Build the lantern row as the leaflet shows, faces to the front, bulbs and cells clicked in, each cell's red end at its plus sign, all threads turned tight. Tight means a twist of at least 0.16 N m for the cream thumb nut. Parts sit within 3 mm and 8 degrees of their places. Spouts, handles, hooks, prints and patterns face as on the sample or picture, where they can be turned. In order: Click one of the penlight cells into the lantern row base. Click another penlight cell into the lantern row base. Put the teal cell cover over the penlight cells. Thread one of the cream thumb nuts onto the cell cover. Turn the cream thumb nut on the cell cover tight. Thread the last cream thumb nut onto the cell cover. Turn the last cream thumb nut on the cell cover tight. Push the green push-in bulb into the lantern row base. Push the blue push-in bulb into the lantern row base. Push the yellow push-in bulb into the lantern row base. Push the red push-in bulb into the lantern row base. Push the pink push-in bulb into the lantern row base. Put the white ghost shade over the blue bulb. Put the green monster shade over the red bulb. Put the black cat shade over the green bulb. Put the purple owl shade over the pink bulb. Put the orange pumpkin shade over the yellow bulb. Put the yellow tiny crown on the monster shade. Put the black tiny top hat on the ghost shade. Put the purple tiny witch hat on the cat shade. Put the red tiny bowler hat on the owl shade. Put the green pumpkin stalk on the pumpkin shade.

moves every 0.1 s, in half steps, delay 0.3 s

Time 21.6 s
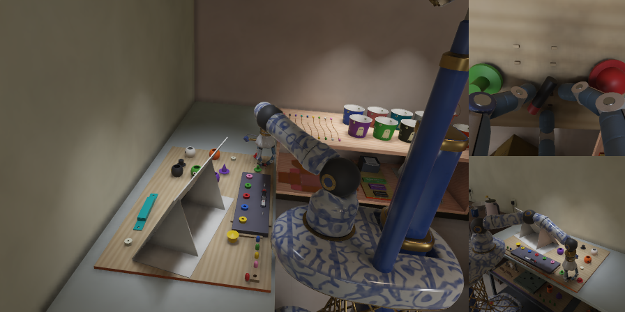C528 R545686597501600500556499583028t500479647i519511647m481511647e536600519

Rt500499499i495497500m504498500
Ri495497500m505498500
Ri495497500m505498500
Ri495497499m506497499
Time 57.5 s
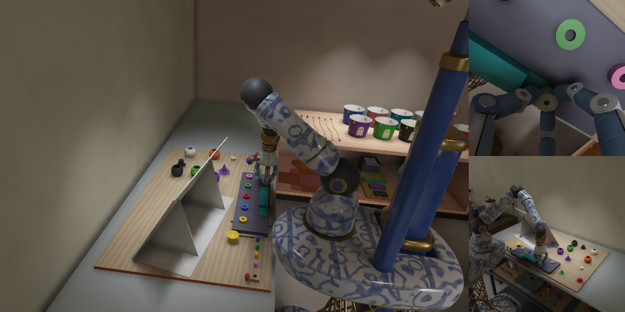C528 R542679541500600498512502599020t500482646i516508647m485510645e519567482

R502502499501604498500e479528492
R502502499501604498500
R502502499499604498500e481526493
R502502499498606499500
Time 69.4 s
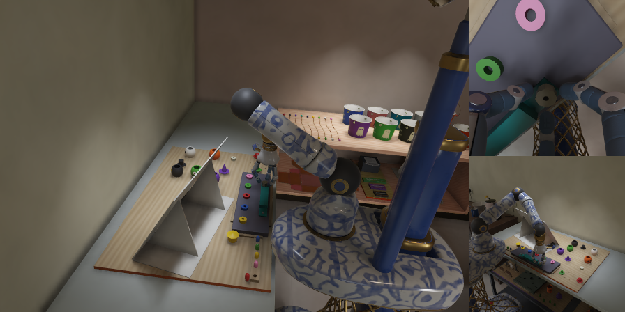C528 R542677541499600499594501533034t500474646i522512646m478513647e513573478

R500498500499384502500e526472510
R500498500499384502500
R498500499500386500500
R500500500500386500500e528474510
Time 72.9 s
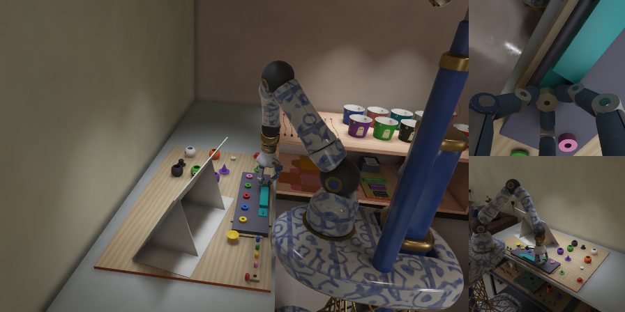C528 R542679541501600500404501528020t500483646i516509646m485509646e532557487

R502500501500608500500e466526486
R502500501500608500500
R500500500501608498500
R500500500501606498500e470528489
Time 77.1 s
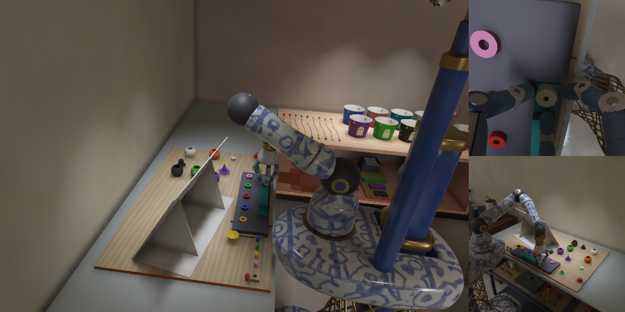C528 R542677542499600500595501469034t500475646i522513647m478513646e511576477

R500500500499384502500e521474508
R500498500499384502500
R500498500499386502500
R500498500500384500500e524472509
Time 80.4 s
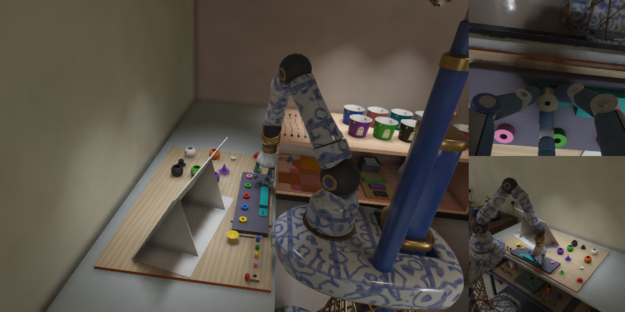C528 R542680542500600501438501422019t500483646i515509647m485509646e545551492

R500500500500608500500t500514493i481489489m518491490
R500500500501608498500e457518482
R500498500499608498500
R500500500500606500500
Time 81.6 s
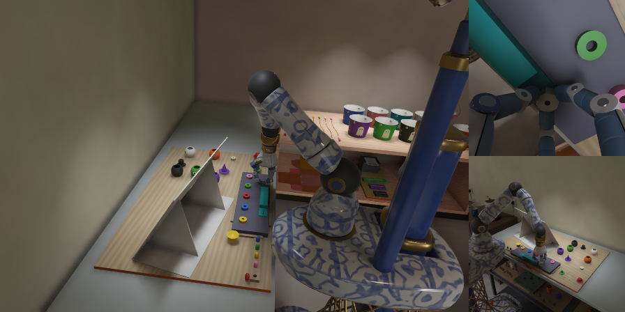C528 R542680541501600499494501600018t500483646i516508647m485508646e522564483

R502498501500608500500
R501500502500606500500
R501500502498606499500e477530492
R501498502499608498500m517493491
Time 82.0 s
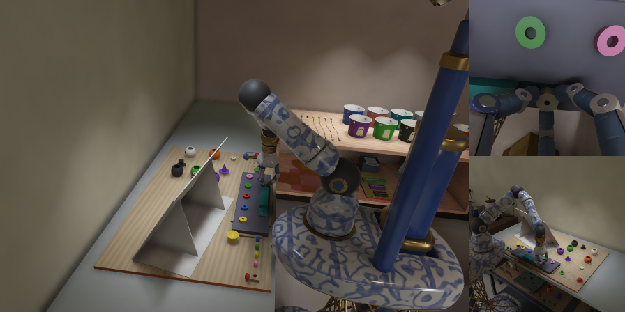C528 R542680541500600499568501573019t500483646i516508647m485508646e517569481

R502498501501608498500
R502500501501608498500e482524491
R502500501500608500500
R502498501501608498500e484526491
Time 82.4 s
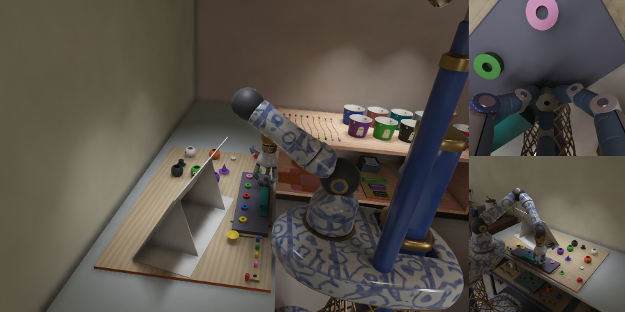C528 R542680541499600499600501502019t500483646i515508646m485508646e512575478

R502498501501608498500
R502498501500608500500
R504500501500608500500e487524494
R504498501498608499500
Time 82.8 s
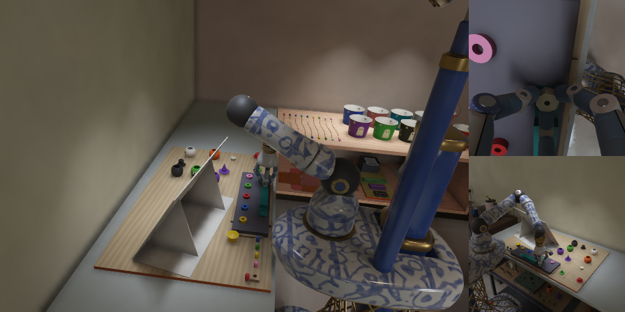C528 R542680541499600501571501429019t500483646i515508647m485508646e509580476

R502498501499604498500
R502498501500580500500e491518495
R502498501500554500500
R502498499500528500500
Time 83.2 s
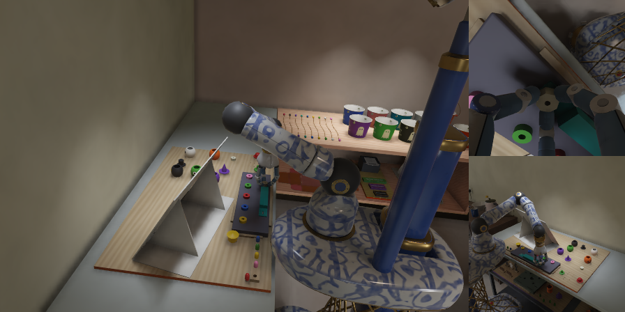C528 R542680542499600501499501400019t500483646i515509647m485509646e506585475

hold
hold
Rt500510495i486491492m514494493
R502496501t500503499i495497498m505498498
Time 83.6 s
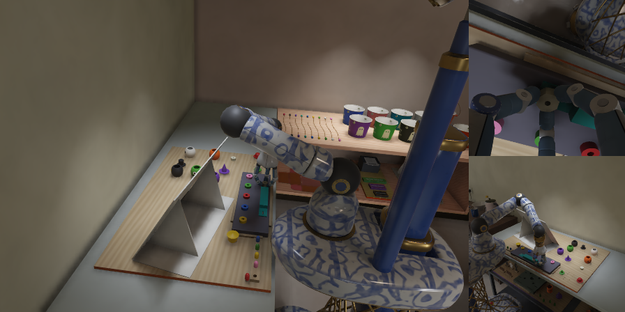C528 R542680542499600501473501404019t500483646i515509647m485509646e505586475

R502494501t500499500i501500500m499500500
R502492501t500499500i501500500m499500500
R502488499t500498499i501500499m499501499
R501486498500494500500t500498499i501501499m499501499
R500492500500466500500t500495500i505503499m496503499
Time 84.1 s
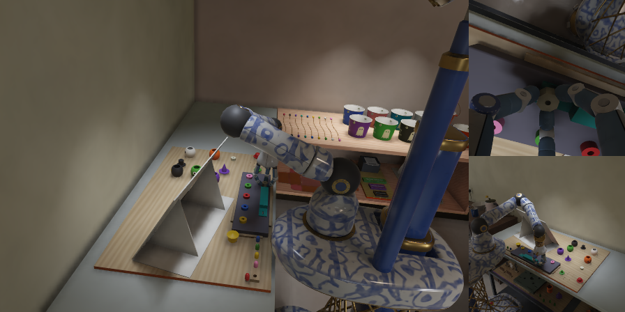C528 R542679542499600501473501404022t500482646i517510647m483510647e505586475

R500498500500434500500t500495501i505503500m496502500
R500500500500408500500t500496501e509484505
R500498500500392500500
R500500500500386500500e512478508
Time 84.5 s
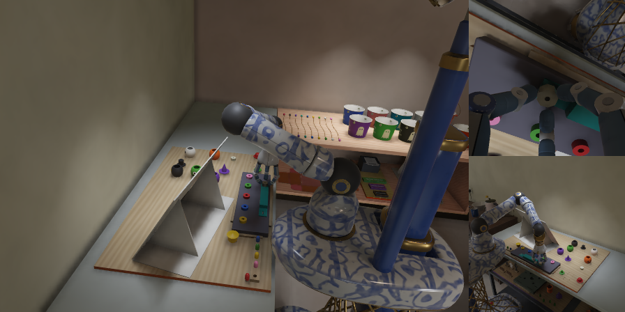C528 R542677542499600501498501400031t500477646i520512646m479512646e507583475

R500500500500384500500t500499500
R500500500500384500500e516476509
R500498500499384502500
R500500500499384502500e518474509
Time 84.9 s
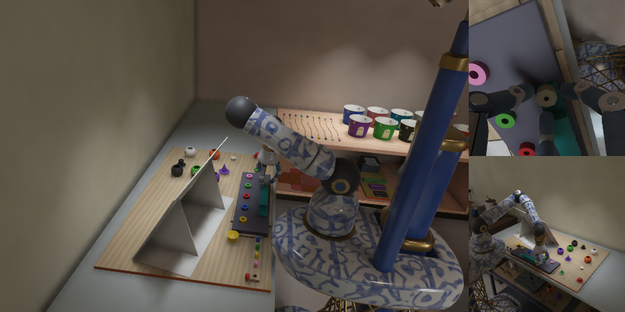C528 R542677542499600500573501432034t500475647i522513646m478512646e509578476

R500500500501386502500
R498498499502386501500
R500498500500384500500e521474508
R500500500500384500500
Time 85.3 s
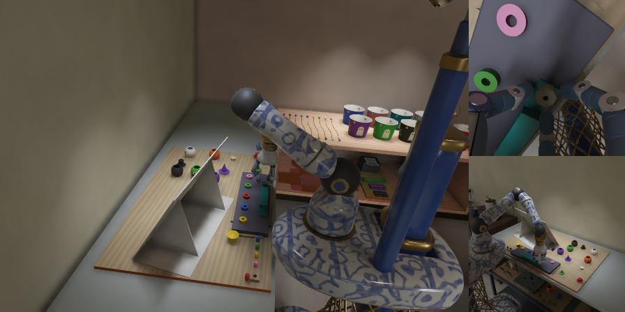C528 R542677542499600499599501511034t500475646i522513646m478512646e514572478

R500500500499384502500
R500498500499384502500e528474512
R500498500500386500500
R498500499500386500500
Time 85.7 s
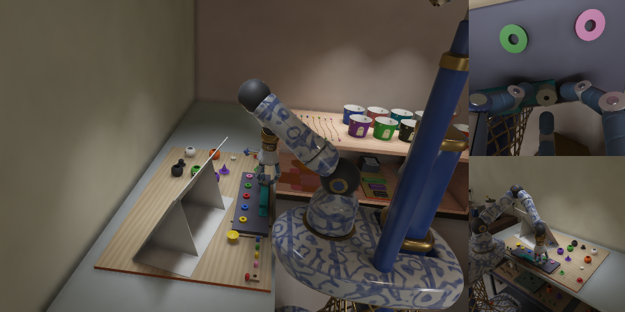C528 R542677541500600499556501583034t500475646i522513646m478512646e519566481

R500500500500384500500
R500498500499386502500e532474511
R501498498499384502500t500503500i498499500m502499500
R500500500500384500500t500502499i497498499
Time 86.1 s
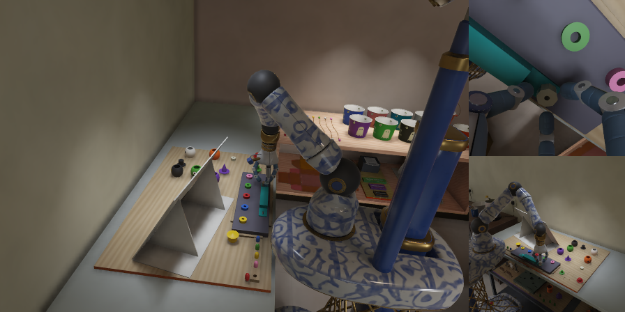C528 R542677541501600499484501599034t500475646i522513646m478512646e524562482

R500500500500384500500t500507498i491495497m508495497
R500504500500384500500t500501500i499500500m501500500e535484516
R500506500499386502500t500505499i494497498m506497498
R500508500499386502500t500498501i503501501m497502501
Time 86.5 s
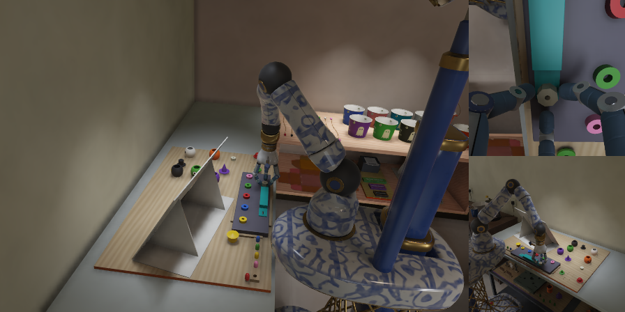C528 R542677542501600500414501551030t500477646i520511646m480511646e532556485

R500508500500386500500i503501501m497501501e534490518
R500506500500386500500i504501502m496502502e532492517
R500504500499390502500m499501501
R502500501499412502500
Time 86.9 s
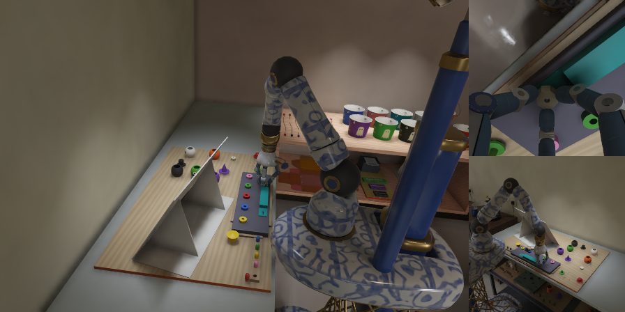C528 R542679542501600501409501458026t500479646i518511645m482510645e542552490

R501500498502442501500t500502500i499499500m502499500
R499500498502472501500t500504500i496497500m504498500
R500500500500492500500t500504500m504498500
Rt500504500i495498500m504498500
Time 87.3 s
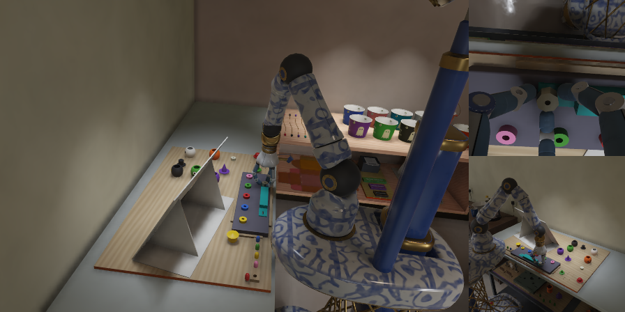C528 R542680542500600501450501413029t500478646i520511647m481511646e547551493

R500500500t500501499i497498498m502499499
Rt500505497i492495495m507495496
Rt500509496i487492493m512493494
Rt500510496i485492493m513492493
Ri486492493
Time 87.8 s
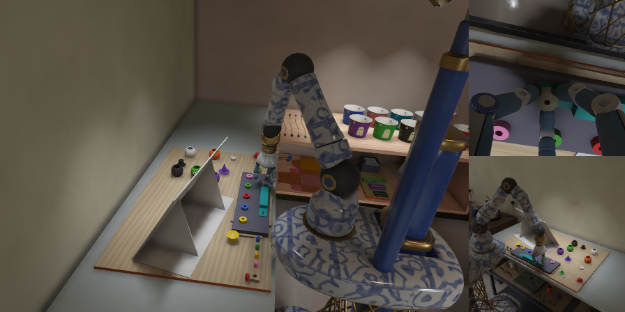C528 R542680541500600501457501410022t500481646i517510647m484509647e549550494

hold
Ri487493493m512493494
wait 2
R500498500500530500500e485502494
R500498500500564500500
R500500500500588500500i486493493m513492493
R500498500500602500500t500511495i484492491m515491491
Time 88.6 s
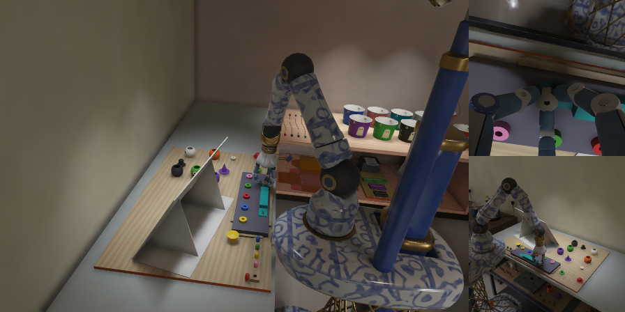C528 R542680541500600501449501414019t500483646i516509646m485509646e547551493

R500498500500608500500t500512494i482491490m516490490e459514482
R500500500499606498500i481490489m517490489
R500498500499606498500t500513494
R500498500500608500500m517490490
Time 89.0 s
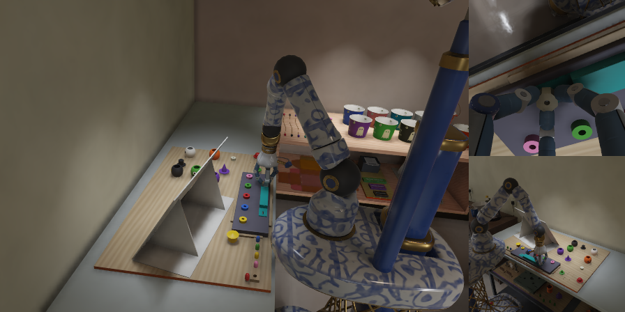C528 R542680541500600501408501460019t500483646i516508646m485509646e543552491

R500498500500608500500
R500498500501608498500e461522485
R500498500501606498500
R502498501500606500500
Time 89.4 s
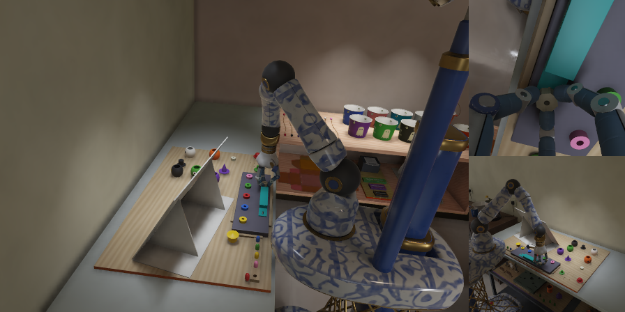C528 R542680541501600500408501539019t500483646i516508646m485509646e534556488

R502500501500608500500e466528486
R502500501501608498500i481492490
R500498500501608498500
R502498501500608500500i479494489m515488490
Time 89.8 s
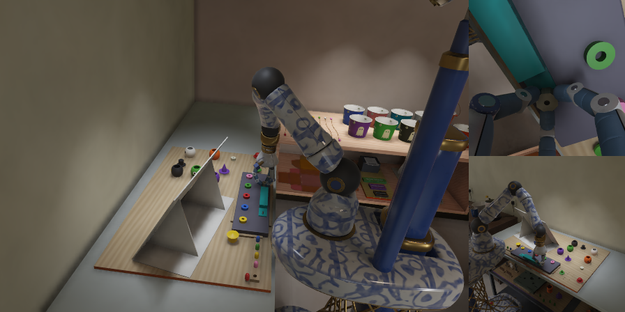C528 R542680541501600499474501596019t500483646i517507646m486509646e525562484

R500498500500608500500e470528489
R500498500500608500500i478496489m512485491
R499498502501608498500
R499498502501604498500i475499489m508482492
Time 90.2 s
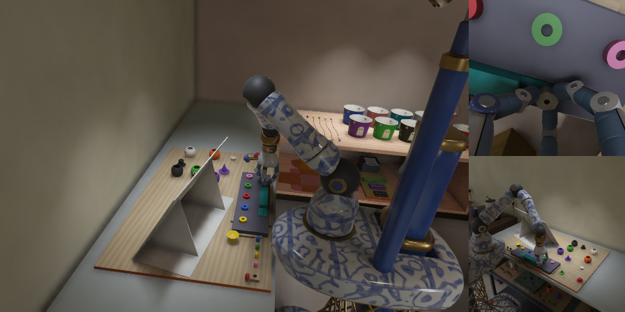C528 R542680541500600499542501591019t500483646i518506646m489511645e521566482

R500500500500464500500i474501489m506481492e507492504
Ri473503489m505479492
hold
hold
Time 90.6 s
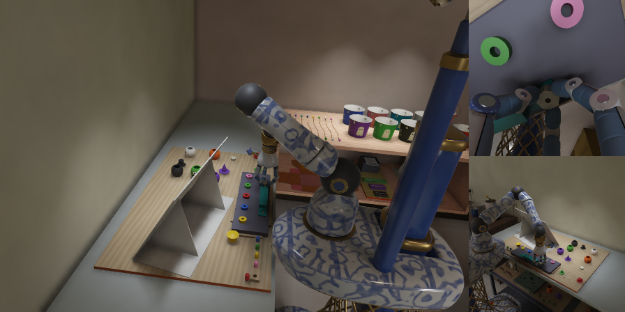C528 R542680541500600499579501561019t500483646i519505646m490512645e516570481

hold
R500500500500512500500
R500500500500522500500
R500500500500530500500
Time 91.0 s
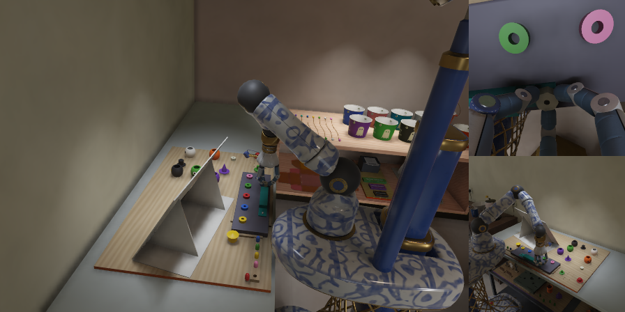C528 R542680541500600499570501571019t500483646i516508646m487510646e517569481

R500500500500534500500t501513493m510480490
R500500500500530500500
R500500500501520498500t501513493i475501488m509479490
R499500502501512498500
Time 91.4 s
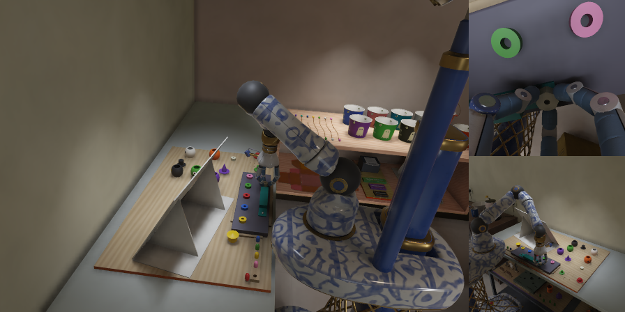C528 R542680541499600499582501557019t500483646i517506646m487511646e516570481

R499500502500506500500
Rt501513494i474502488m509481491
hold
Rt501510495i480498491m509489493
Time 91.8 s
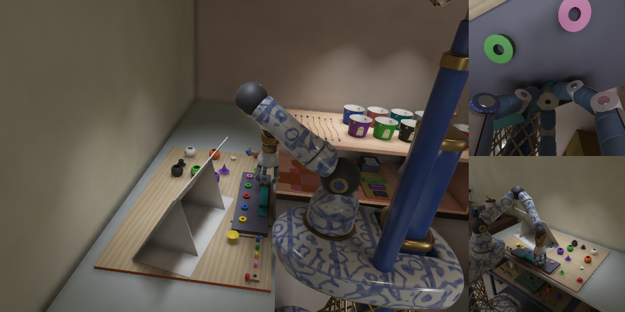C528 R542680541500600499587501549018t500483645i518506646m487509645e516570480

R499498502t500503499i493500498m502495498
Rt500499500i500501500m499500500
R499496502t500499500i500501500m498500500
R499492502t500498500i500502500m498501500
R501488502t500498500i501502500m498501500
R502488501t500496500i503504500m496502500
R500492500t500495500i502504500m495502501e497502495
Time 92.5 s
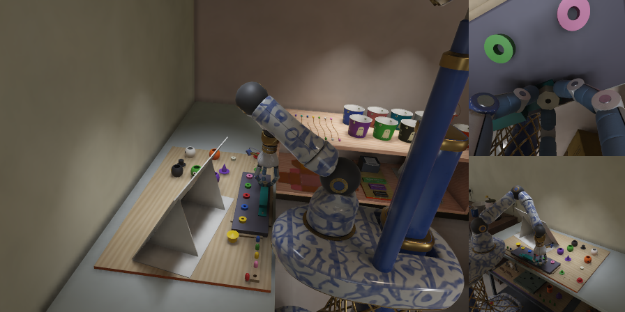C528 R542679541500600499587501549023t500481646i521505647m485510646e516570480

Ri501504500m495502501
R500500500i500503500
hold
R500498500
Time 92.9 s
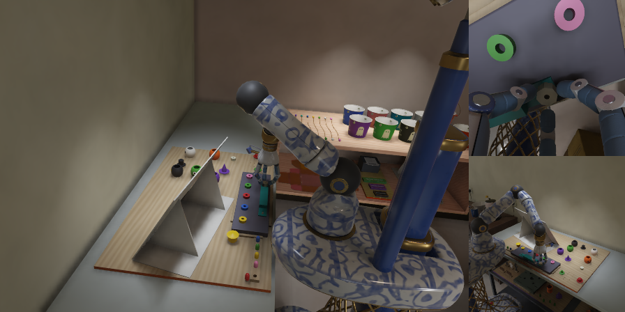C528 R542677541500600499587501548030t500477646i522509647m482512646e516569479

R500484500i500501500m499500500
R500470500502500499500
R501466498
R501470498
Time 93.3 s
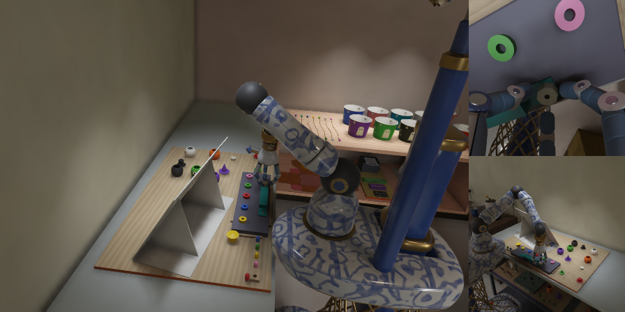C528 R542676541500600499587501549034t500475646i522512647m479513646e516569479

R500482500500500500500
hold
hold
hold
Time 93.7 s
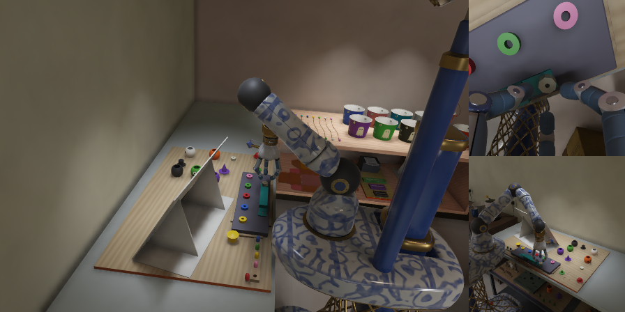C528 R542670541500600500587500549035t500475646i522513647m478513646e517566475

B500499500
B500494500
B499487500
B499481500
B499475500
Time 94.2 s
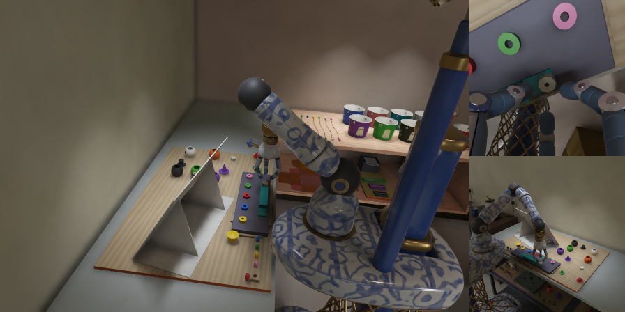C528 R543670542500600500587500548035t500475646i522513647m478513646e517566476

B498469500
B498463500
B498459500
B498455500
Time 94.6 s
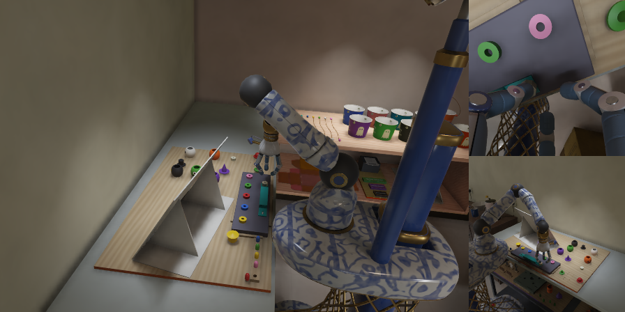C528 R544670550500600501587499548035t500475646i522513647m478513646e518566483

B497452500
B497448500
B497447500
B498446500
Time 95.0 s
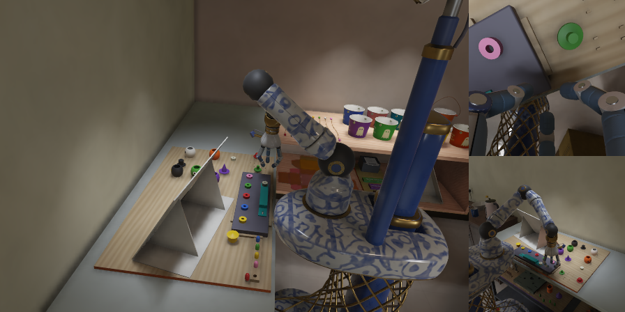C528 R547670569500600500587500548035t500475646i522513647m478513646e521566500

B498445500
B497445500
B497447500
B497448500
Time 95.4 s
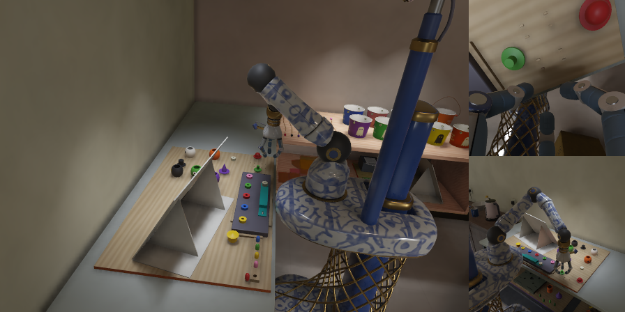C528 R551670592500600500587500548035t500475646i522513647m478513646e525566523

B497452500
B498455500
B498459500
B498464500
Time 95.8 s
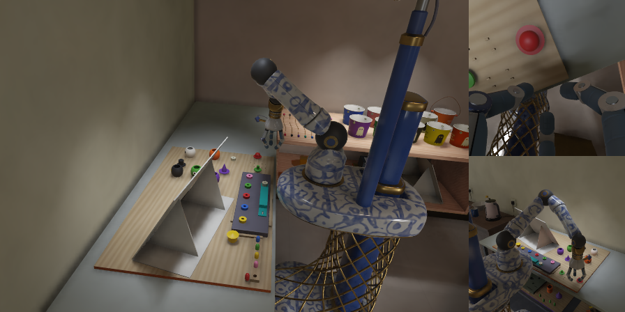C528 R556670617500600500587500548035t500475646i522513647m478513646e531566551

B498470500
B499476500
B499481500
B500488500
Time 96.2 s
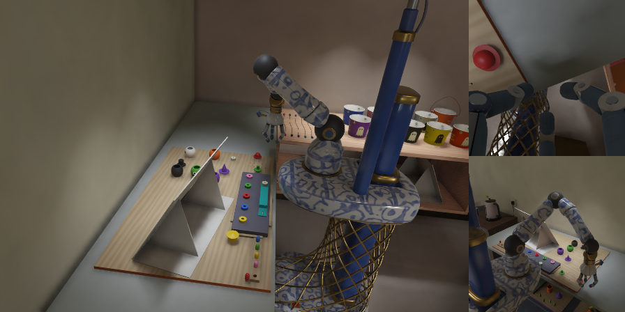C528 R559670633500600500587500548035t500475646i522513647m478513646e533566567

B500494500
hold
hold
hold
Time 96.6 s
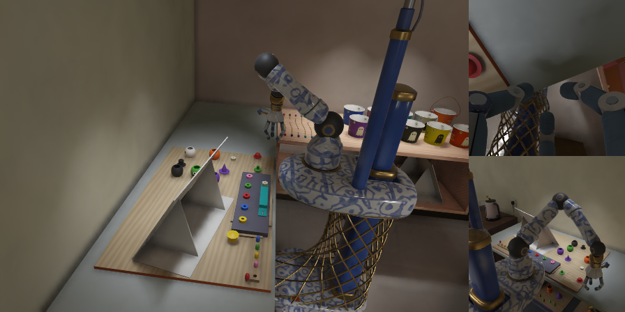C528 R560670638500600500587500548035t500475646i522513647m478513646e534566572

hold
R497484497500496500500
R488472492500490500500t500499500i499500500
R468478481500474500500t500503499i495497498m505497498
R450490469500458500500t500501500i499500500m500499500
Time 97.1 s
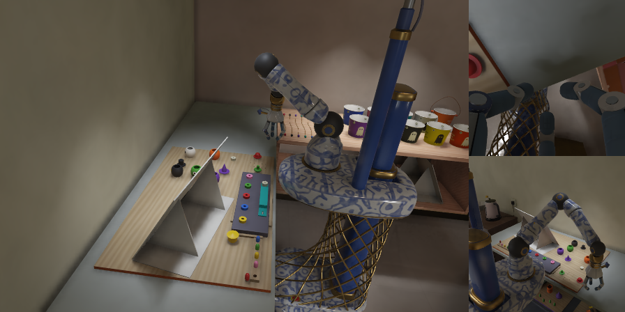C528 R560670638500600500587500548035t500475646i522513647m478513646e534566572

R437498459500448500500t500504499i495497498m505497498
R430500453499442502500t500499501i502501501m498501501
R428500453499438502500e501486452
R428500455499438502500
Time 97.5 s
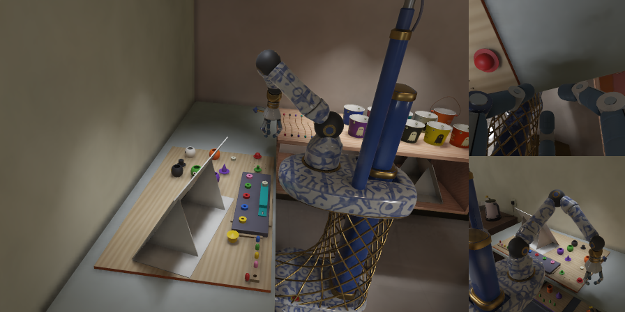C528 R552666633500600501574499568030t500476646i520511646m480511646e535560563

R426500454500438500500
R426498454500438500500
R428498453499438502500
R428500453499438502500
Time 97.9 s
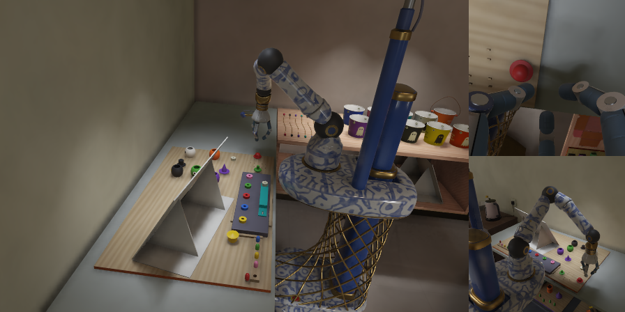C528 R536666623500600501536499593033t500475647i521512647m479512646e536557554

R428502455499440502500
R429506457500442500500e493504479
R443522465500452500500e485514487
R461538475499466502500e482520499
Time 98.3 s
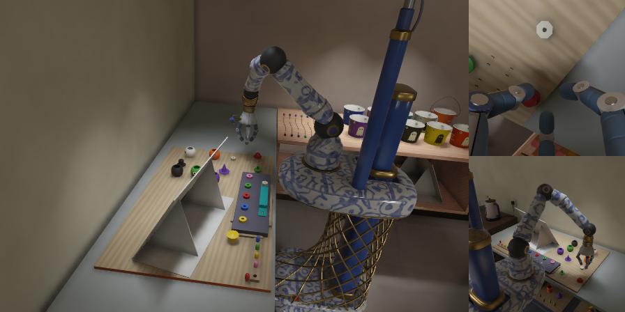C528 R520666613499600501490499599033t500475647i521512647m479512646e537555547

R480542488499482502500
R493534496
R500520500
hold
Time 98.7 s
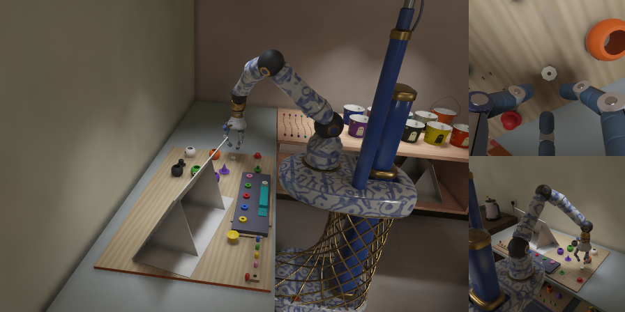C528 R509672606499600500459499591033t500475647i521512647m479512646e534559546

hold
hold
R499516502
R498532501500498500500
